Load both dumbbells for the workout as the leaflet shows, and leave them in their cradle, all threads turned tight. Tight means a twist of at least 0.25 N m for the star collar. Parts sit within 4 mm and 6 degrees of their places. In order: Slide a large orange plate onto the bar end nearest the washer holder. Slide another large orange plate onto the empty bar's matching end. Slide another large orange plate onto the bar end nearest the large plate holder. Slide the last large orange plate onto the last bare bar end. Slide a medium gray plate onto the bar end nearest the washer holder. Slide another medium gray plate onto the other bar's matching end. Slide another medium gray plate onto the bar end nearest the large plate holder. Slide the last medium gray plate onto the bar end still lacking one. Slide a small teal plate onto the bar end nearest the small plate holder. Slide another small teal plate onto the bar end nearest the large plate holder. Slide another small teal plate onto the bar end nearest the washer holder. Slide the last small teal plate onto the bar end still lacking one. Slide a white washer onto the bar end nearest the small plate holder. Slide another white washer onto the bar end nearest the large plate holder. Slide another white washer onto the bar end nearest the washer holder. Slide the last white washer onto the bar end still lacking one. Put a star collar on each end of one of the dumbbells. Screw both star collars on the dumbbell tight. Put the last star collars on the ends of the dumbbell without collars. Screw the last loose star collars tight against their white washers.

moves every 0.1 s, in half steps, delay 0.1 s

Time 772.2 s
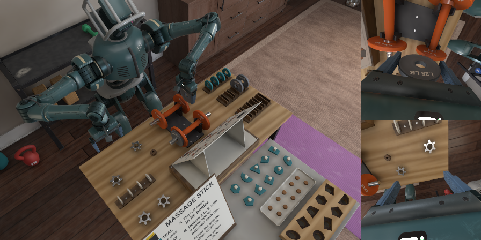C552 R419741408500600500426500432110e345699421 L500756484497600504433495574095e537689551

L382482431500500502500e445478390
L384482429500500502500e435484392
L384484429502500502500e425490396
L386494433e421498404
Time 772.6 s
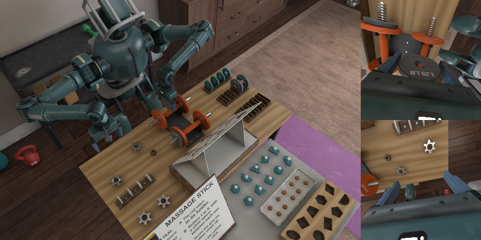C552 R419741408500600500426500432110e345699421 L471752467496600505433493574095e521684521

L396508439500500502500e424508416
L414538448500500504500e434524428
L432568458e448540440
L462598474e466552454
